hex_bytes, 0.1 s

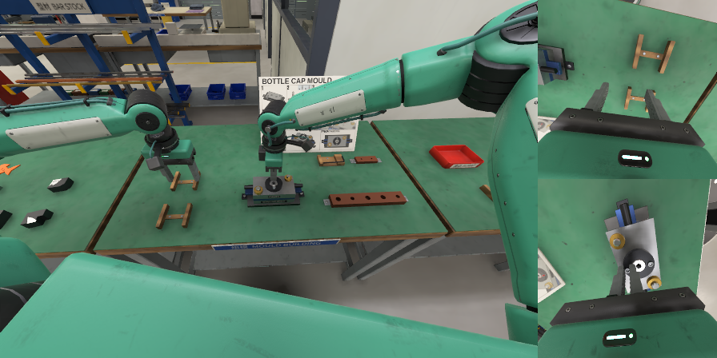R 16 452 397, 0 100 -1, -4 -1 -100, 9. L -255 407 348, -1 100 -1, -100 -1 -5, 67. Camera 544, 0 77 64, 100 0 0

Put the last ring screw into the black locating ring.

800800800800800800C9C80080080080080080063D
